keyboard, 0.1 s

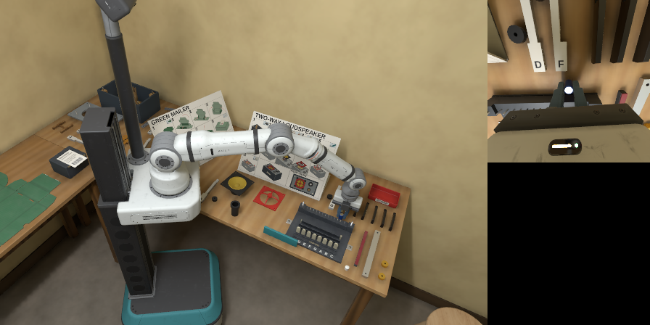R 485 1185 966, 0 100 0, 91 0 -41, 17. Base. Camera 2012, 3 68 73, 100 -5 0

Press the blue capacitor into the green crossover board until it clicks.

> r3 x16
